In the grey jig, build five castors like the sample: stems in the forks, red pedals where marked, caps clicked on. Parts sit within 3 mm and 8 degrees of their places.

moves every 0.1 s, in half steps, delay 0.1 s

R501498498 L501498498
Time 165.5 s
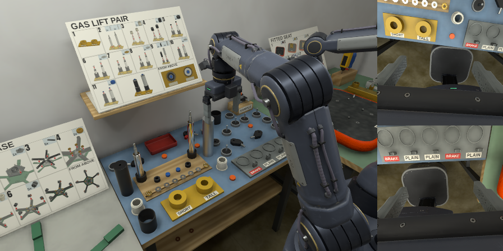C534 R607618458500600500581500558110e672543417 L526605421500600500581500558110e547544346

B504502501
B513508504
B526516508
B538523511
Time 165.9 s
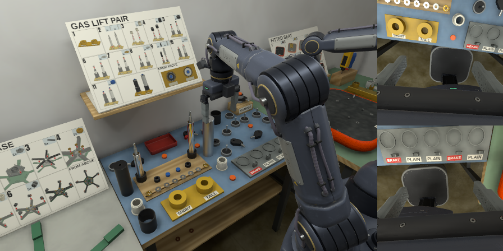C534 R600618460500600500580500559110e665543420 L520605422500600500581500559110e541544347

B546528513
B550530514
B550530514
B546527513
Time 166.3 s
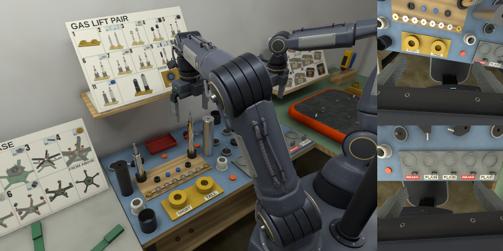C534 R572618468500600500578500563110e640543431 L494605427500600500578500562110e519544353

B539524511
B527517508
B515509505
hold
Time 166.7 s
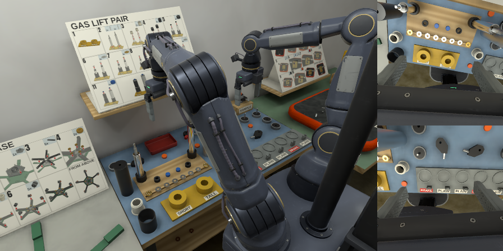C534 R556618472500600500576500565110e625542437 L478605429500600500577500564110e506544355

hold
hold
hold
hold
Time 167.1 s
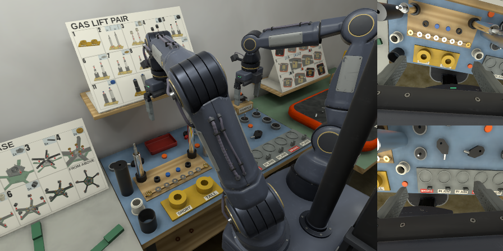C534 R556618472500600500576500565110e624543437 L479605429500600500577500564110e506544356

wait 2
R501500498 L501500498
R501508498e499508502 L501508498e499510502
R501520498e499522502 L501520498e499522502
R501534498e499536502 L501534498e499536502
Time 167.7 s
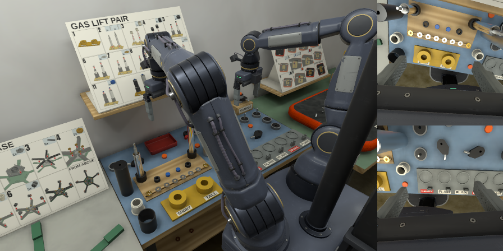C534 R556619472500600500576500565110e624545437 L479607429500600500577500564110e506546356

R501546498e497542500 L501546498e499542502
R501552498e496544502 L501552498e499544502
R501546498e499544502 L501546498e499542502
R501542498e499542502 L501542498e500542500
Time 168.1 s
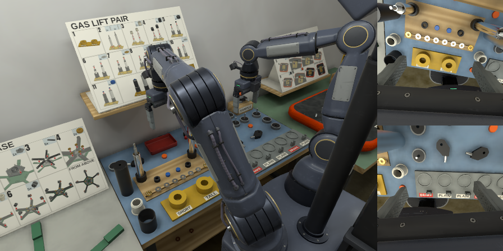C534 R556630472500600500576500565110e624554438 L479617429500600500577500564110e505555356

R501538498e500540500 L501538498e500540500
R501538498e500540500 L501538498e500540500
R501540498e499542502 L501538498e499542502
R501542498e499544502 L501540498e499544502
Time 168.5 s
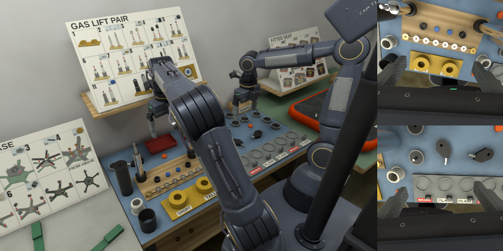C534 R556638472500600500576500565110e624562438 L479625429500600500577500564110e505564356

R501540498e500542500 L501540498e500542503
R501538498e498540499 L501538498e502542501
R501534498e500542500 L501536498e500542500
R501524498e501538498 L501524498e500540500
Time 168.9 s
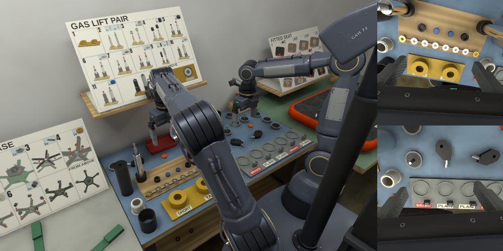C534 R556647472500600500576500565110e624571437 L479634429500600500577500564110e506573356

Re501522498 L501510498
hold
hold
hold
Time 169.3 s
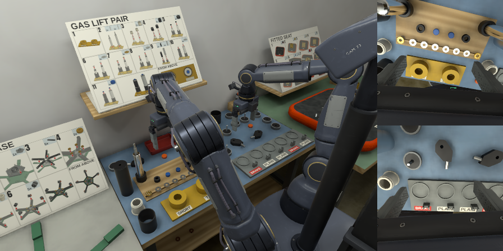C534 R556649472500600500576500565110e624574437 L479636429500600500577500564110e506576356

hold
R495510514500502500500
R488520531500504500460
R477532552500506500460
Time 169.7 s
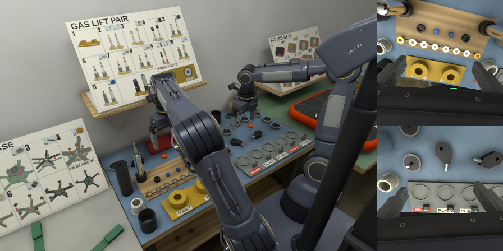C534 R555651476500600500577500563110e622574439 L479636429500600500577500564110e506576356

R471542568500508500460
R467548577500508500500
R467550580502508501460
R468546575502508501460
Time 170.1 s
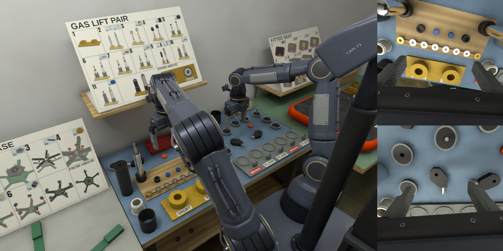C534 R548661491500600499581500559076e610579449 L479636430500600500577500564110e506576356

R470542569502508501460
R479532554502506501460
R485522538502504501500
R493510517
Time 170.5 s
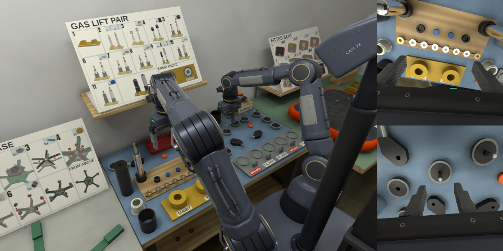C534 R544668504500600499583500555031e602585457 L479636430500600500577500564110e506576356

hold
hold
R501498498
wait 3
R500498497
hold
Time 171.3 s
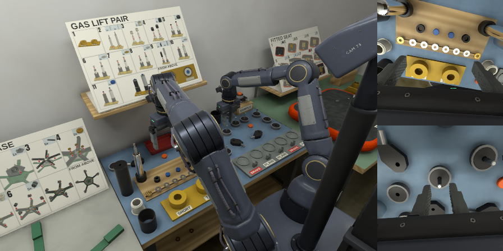C534 R543669504500600500583500555030e601585458 L479636429500600500577500564110e506576356

hold
R501498498
hold
R501506498
R501524498
R501536498
